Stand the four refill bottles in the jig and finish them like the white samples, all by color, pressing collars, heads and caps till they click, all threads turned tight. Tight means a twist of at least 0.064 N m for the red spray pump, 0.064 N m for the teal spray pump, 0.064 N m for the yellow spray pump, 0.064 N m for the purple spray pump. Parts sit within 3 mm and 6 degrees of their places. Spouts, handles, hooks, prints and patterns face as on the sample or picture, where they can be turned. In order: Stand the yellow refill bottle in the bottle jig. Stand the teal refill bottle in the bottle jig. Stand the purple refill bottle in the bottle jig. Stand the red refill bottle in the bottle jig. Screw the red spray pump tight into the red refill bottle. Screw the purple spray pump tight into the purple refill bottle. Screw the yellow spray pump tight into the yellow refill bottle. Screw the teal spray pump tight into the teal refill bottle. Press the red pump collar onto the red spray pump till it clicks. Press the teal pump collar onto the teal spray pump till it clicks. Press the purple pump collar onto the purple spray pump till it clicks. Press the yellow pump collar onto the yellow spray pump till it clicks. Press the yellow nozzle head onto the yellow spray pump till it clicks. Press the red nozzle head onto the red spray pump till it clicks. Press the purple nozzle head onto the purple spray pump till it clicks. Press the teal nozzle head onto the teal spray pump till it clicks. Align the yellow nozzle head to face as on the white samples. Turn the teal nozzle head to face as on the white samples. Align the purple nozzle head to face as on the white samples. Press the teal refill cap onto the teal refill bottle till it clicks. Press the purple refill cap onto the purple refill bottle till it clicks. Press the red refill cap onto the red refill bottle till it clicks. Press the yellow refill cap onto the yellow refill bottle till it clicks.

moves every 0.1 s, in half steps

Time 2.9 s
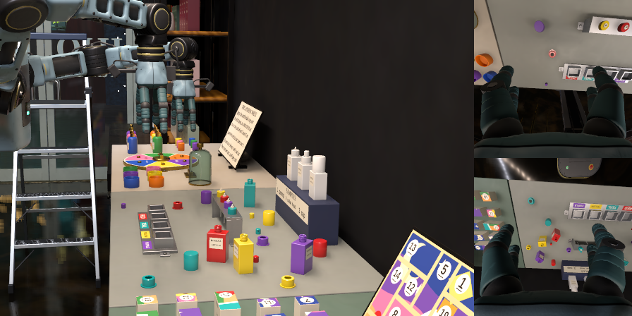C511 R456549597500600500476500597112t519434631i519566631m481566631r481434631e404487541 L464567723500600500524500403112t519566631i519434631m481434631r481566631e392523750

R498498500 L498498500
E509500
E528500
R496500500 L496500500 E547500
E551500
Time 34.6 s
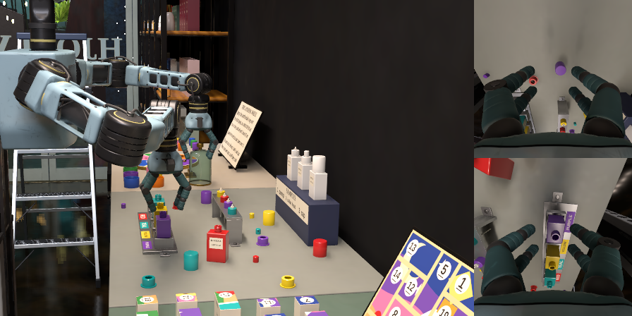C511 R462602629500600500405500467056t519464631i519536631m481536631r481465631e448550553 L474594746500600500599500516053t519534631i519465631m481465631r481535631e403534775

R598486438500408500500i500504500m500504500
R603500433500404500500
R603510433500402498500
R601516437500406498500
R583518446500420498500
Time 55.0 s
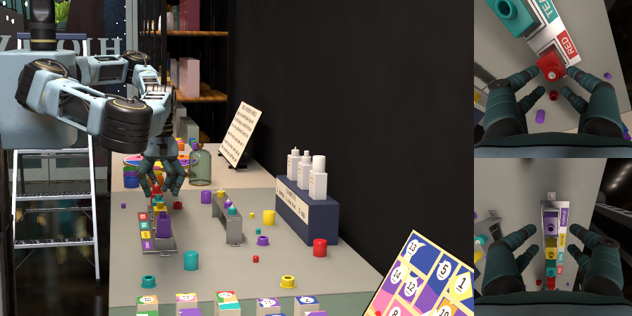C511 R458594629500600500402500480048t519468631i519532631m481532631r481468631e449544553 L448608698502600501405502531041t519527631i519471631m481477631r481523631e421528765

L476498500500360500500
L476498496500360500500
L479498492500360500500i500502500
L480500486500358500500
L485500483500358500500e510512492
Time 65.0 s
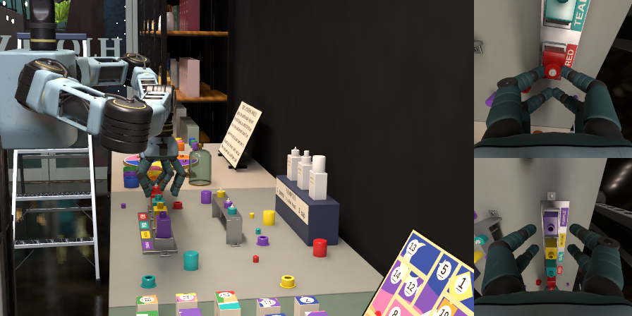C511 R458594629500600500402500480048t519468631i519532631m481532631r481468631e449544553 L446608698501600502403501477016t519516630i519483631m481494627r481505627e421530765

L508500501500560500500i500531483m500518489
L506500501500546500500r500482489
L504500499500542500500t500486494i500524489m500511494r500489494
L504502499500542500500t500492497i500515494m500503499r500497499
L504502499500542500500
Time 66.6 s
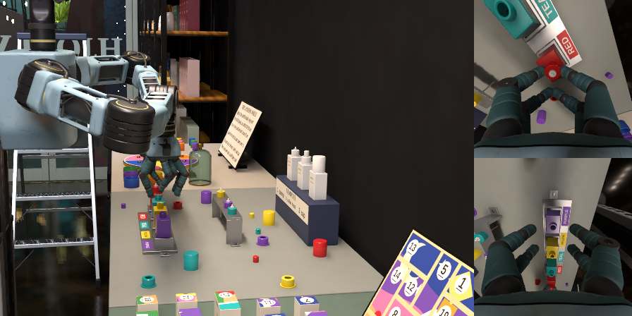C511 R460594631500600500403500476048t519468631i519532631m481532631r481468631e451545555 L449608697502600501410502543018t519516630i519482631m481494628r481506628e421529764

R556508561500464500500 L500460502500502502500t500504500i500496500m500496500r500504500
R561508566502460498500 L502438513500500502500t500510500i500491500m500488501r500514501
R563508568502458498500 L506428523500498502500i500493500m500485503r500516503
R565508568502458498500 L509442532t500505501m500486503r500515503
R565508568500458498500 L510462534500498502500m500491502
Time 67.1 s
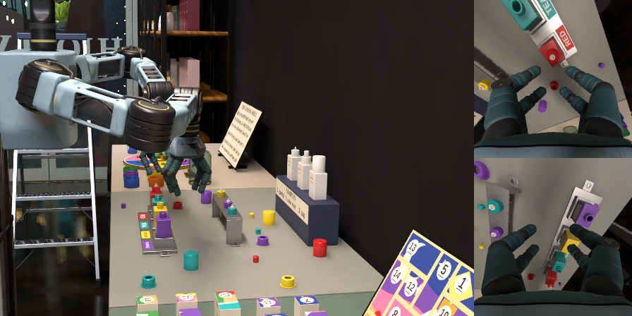C511 R473596645499600500415499448048t519468631i519532631m481532631r481468631e459546570 L450596700501600501410501543036t519527631i519474631m481479630r481521630e417524767

R565510566500458498500 L510482526m500495501r500506501
R567510567500458498500 L504494513500500502500m500497500
R568512565503458496500 Lm500498500
R564514562503460496500
R554516550503464496500
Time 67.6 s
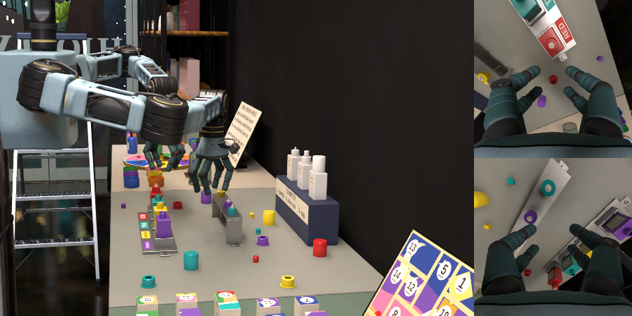C511 R489599660499600500435499424048t519468631i519532631m481532631r481468631e464546588 L451594704500600500410500543037t519526631i519474631m481474631r481526631e414524769

R540516538502472498500
R522510522 L498498498
R509504508500494498500
hold
hold
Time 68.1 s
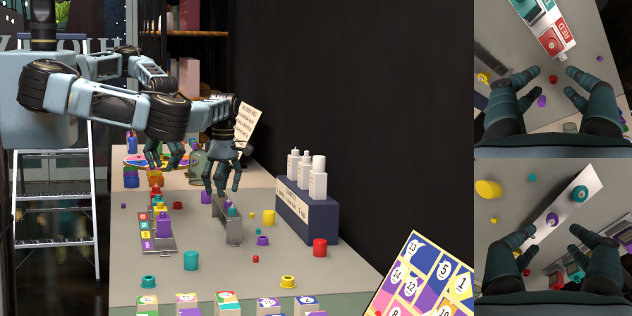C511 R494601665499600500445499416048t519468631i519532631m481532631r481468631e464546595 L451594704500600500410500543037t519526631i519474631m481474631r481526631e414523769

R498500498
Rt500505500i500495500m500495500r500505500
R500510500
R500522500500498498500t500505500i500495500m500495500r500505500
R500532500t500505500i500495500m500495500r500505500
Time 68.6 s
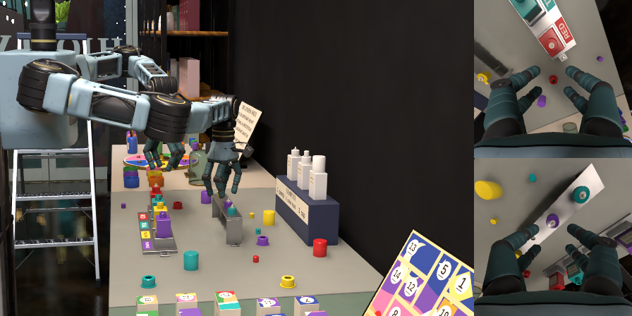C511 R494603665500600500445500416039t519473631i519528631m481528631r481472631e464546595 L451594704500600500410500543037t519526631i519474631m481474631r481526631e414523769

R500536498t500505500i500495500m500494500r500505500
R498532498t500505500i500495500m500494500r500505500
R498524500t500505500i500495500m500494500r500505500
R498514500t500505500i500495500m500494500r500505500
R498508498t500505500i500495500m500494500r500505500
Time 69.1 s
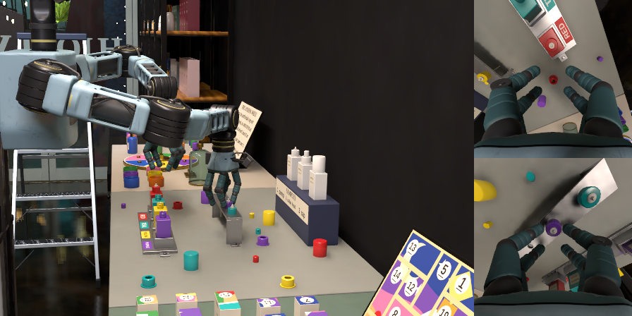C511 R495610666500600500446500416025t519480631i519521631m481520631r481479631e464549595 L451594704500600500410500543037t519526631i519474631m481474631r481526631e414523769

Rt500505500i500495500m500494500r500505500
Rt500505500i500495500m500494500r500505500
Rt500499500i500499500m500494500r500505500
Rm500494500r500505500
Ri500500499m500494500r500505500
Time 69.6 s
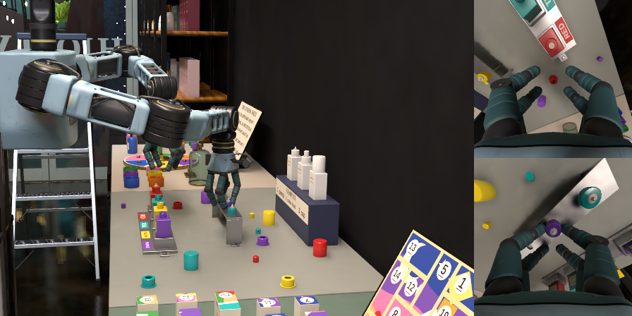C511 R495610665500600500446500416021t519482631i519519632m481511631r481486631e463549595 L451594704500600500410500543037t519526631i519474631m481474631r481526631e414523769

Rm500494500r500505500
Rm500494500r500505500
Rr500505500
Rr500505500
Rt500507498i500490497m500491495r500509496
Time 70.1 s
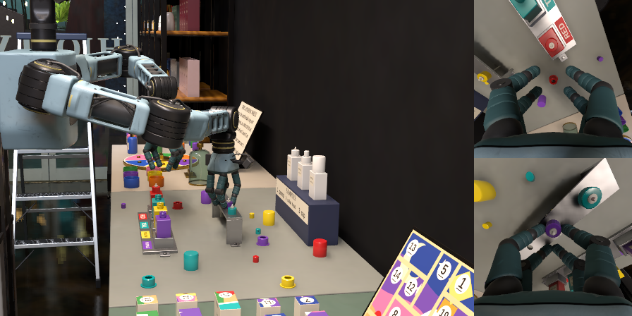C511 R495610665500600500446500416022t519482631i519519631m481506632r481492632e463549595 L451594704500600500410500543037t519526631i519474631m481474631r481526631e414523769

Rt500513495i500481493m500481489r500518490
Rt500518492i500474488m500474483r500525484
Rm500475484r500524485
Rt500515494m500476485
hold
R496498497
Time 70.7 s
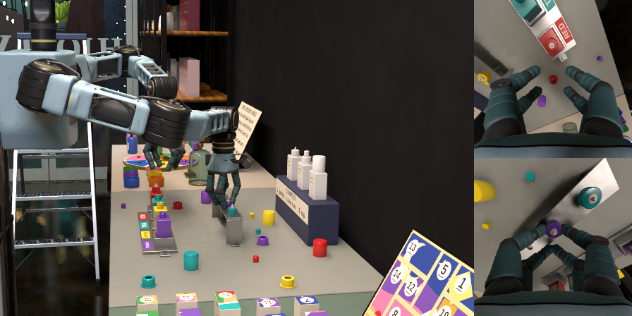C511 R494610665500600500446500416016t519485630i519517631m481504631r481494631e463549595 L451594704500600500410500543037t519526631i519474631m481474631r481526631e414523769

hold
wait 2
R498476498 Lt500506500i500495500m500494500r500506500
R498452498 L498500500500502500500i500494500
R498432498 Li500495500
R496426497500498502500 L496498497500500500500
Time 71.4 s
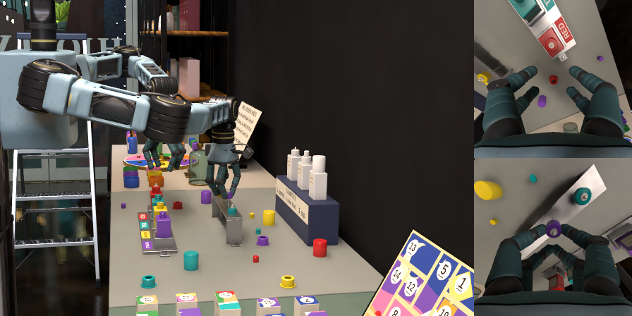C511 R494602665501600500446500416016t519485630i519517631m481504631r481494631e464546594 L451594704500600500410500544047t519532631i519469631m481469631r481531631e414524769

R492430490498482502500 L496498497500498500500
R483438483498460502500 L500498498500494500500
R467452468498428500500 L511502498500476500500e510492492
R453466453498402502500 L525504494500454500500e519496487
R447476442498386502500 L543506489500426500500e530496477
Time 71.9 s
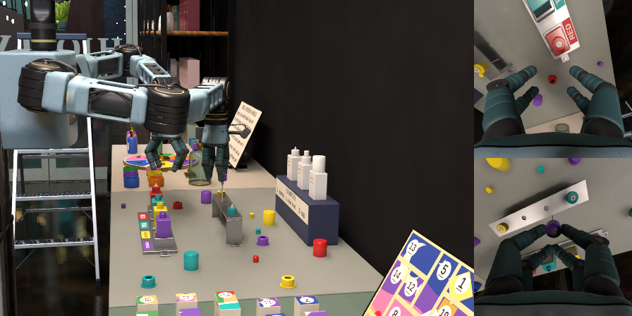C511 R489591659501600499489499401016t519485630i519517631m481504631r481494631e465541588 L454595704500600500404500527048t519532631i519468631m481468631r481532631e415523768

R448480436498380502500 L553506485500404500500
R450484436500378502500 L560508484502392498500
R454484439500378502500 L562508481502388498500
R456486441500378502500 L563510479500388498500
R457486444500378500500 L563510475500386498500
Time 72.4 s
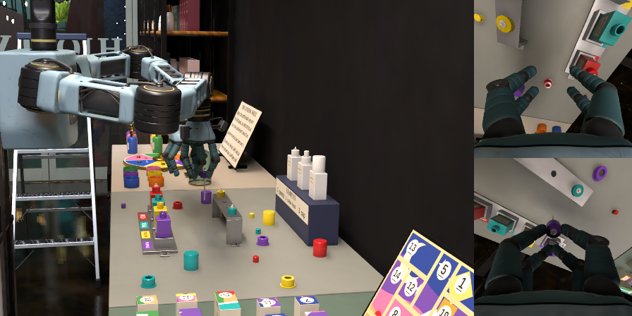C511 R479587646502600500573498432016t519485630i519517631m481504631r481494631e462538573 L468597700499600501415500447048t519532631i519468631m481468631r481532631e424524761

R459486446500378500500 L566510473500386498500e543506455
R460488448498378502500 L568510471500386498500e544504449
R462488451498378502500 L570512470500388498500e542508446
R463490455498378502500i500474488 L570514470500392498500e540514444
R465492459500378502500 L559516474500408498500e533510449
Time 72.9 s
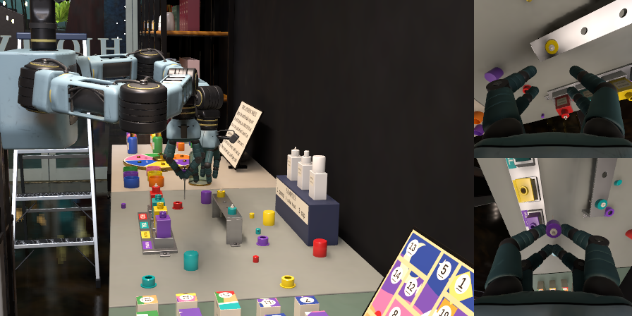C511 R471584635502600501598498519016t519485630i519517631m481504631r481494631e456536561 L484600693498600500485500401048t519532631i519468631m481468631r481532631e434526750

R462494463500378502500 L544516479501430496500e526508458
R461498467500378500500 L524510488501458496500e514510476
R461504471500382500500 L509504495e506508491
R469514480498400500500 Le503504496
R477518490498422500500
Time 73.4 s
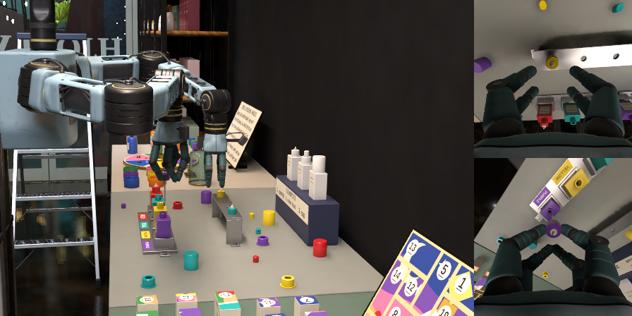C511 R463585629501600502549498587016t519485630i519517631m481504631r481494631e451536553 L488602691499600501510501401048t519532631i519468631m481468631r481532631e437527745

R489514496498454500500
R496508499500478502500
hold
hold
hold
hold
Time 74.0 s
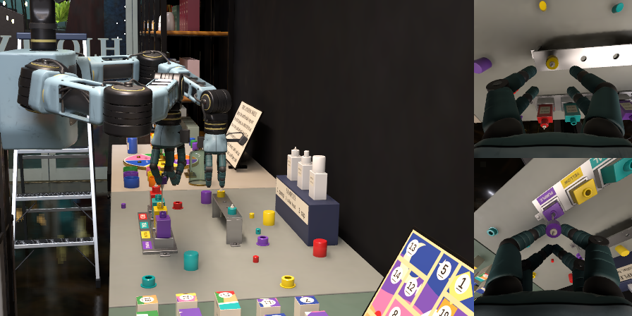C511 R462587628500600502536498593016t519485630i519517631m481504631r481494631e450537552 L488602691500600500510500400048t519532631i519468631m481468631r481532631e437527745

hold
R498498502
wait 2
R497504504
R499510506
R499528504500498498500
R498544502500496498500
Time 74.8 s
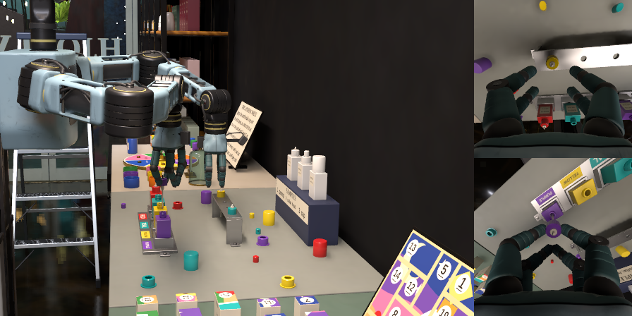C511 R463589629500600502535499593016t519485630i519517631m481504631r481494631e450538553 L488602691500600500510500400048t519532631i519468631m481468631r481532631e437527745

R498560502501496496500
R496566501
R498566502500498498500
R498560500500496498500
R498546500
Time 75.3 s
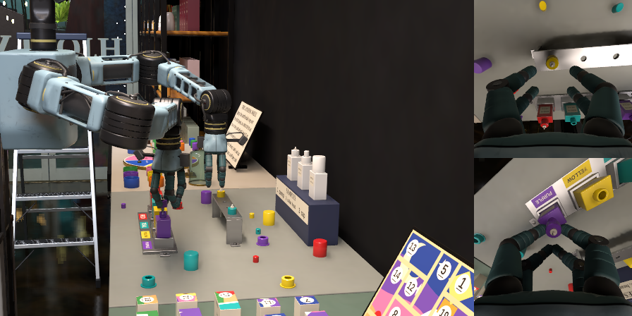C511 R463603629501600502533498594016t519485630i519517631m481504631r481494631e450543553 L488602691500600500510500400048t519532631i519468631m481468631r481532631e437527745

R498530502
R496514501
hold
hold
R494502497500536500500t500513495i500475488m500477486r500522487
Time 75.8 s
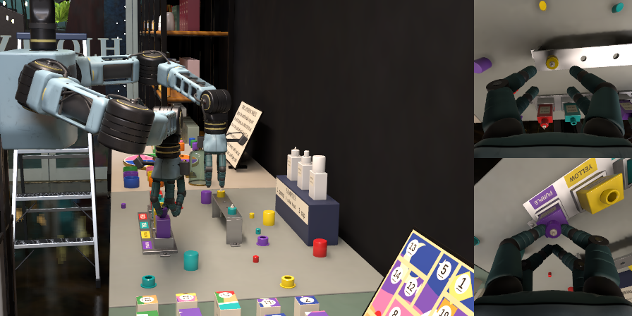C511 R463607629502600502532498595016t519485630i519517631m481504631r481494631e449545553 L488602691500600500510500400048t519532631i519468631m481468631r481532631e437527745

R491502492500576500500t500512496i500477489m500479487r500520488
R486502487500612500500t500511496i500478490m500480488r500519489
R482502489500628500500i500479491m500481489r500518490e493506495
R479502492500638500500t500510497i500482492m500483490r500516491
R476502496500642500500
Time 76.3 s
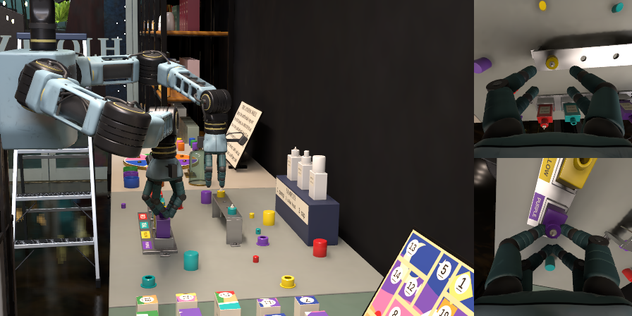C511 R460607627503600500589498545017t518484630i519517630m481504631r481494631e448546551 L488602691500600500510501400048t519532631i519468631m481468631r481532631e437527745

R476502500500642500500
R475502504498642502500m500483491
R478500510500642500500
R479502513500642500500
R483502517500642500500
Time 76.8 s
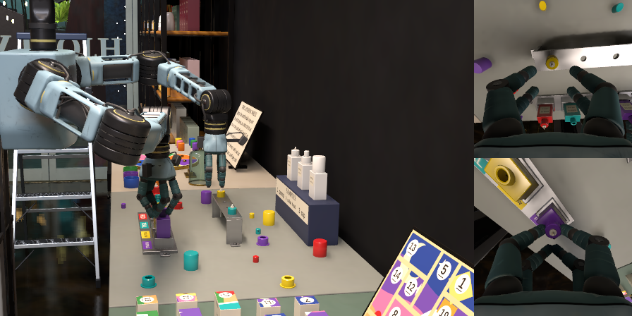C511 R456607627501600498587498452017t518484631i519517630m481504631r481493631e447550553 L488602691500600500510501400048t519532631i519468631m481468631r481532631e437527745

R487502518500642502500
R490502521500642502500e508520522
R494502521498642502500
R500502522498642500500
R504502523500642500500
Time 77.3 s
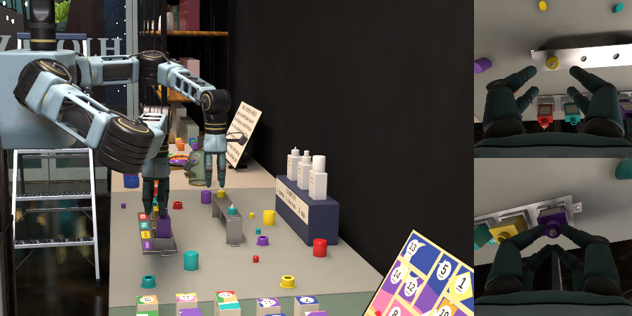C511 R454607631499600498499498400017t518484631i519517630m481504631r481493631e448555557 L488602691500600500510501400048t519532631i519468631m481468631r481532631e437527745

R509502520500642500500
R511502518500642500500
R514502513500642500500
R517502509500642500500
R519500505500642500500
